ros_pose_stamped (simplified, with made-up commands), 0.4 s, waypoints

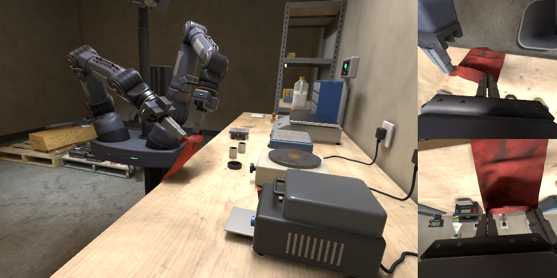R 434 402 150, 7 79 -60, -100 5 -4, 2. L 330 414 142, 31 -14 -94, -95 -4 -30, 3. Camera 1036 672 321, -92 -28 -27, -30 95 3
right_pose: {position: {x: 0.4336, y: 0.4017, z: 0.1497}, orientation: {x: -0.622, y: 0.644, z: 0.293, w: 0.336}}
right_gripper: {position: 0.0018}
left_pose: {position: {x: 0.3304, y: 0.4136, z: 0.1420}, orientation: {x: -0.704, y: 0.689, z: -0.159, w: 0.059}}
left_gripper: {position: 0.0033}

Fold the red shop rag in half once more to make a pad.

right_pose: {position: {x: 0.4338, y: 0.4379, z: 0.1451}, orientation: {x: -0.621, y: 0.644, z: 0.293, w: 0.337}}
right_gripper: {position: 0.0012}
left_pose: {position: {x: 0.3304, y: 0.4504, z: 0.1362}, orientation: {x: -0.705, y: 0.689, z: -0.158, w: 0.061}}
left_gripper: {position: 0.0025}
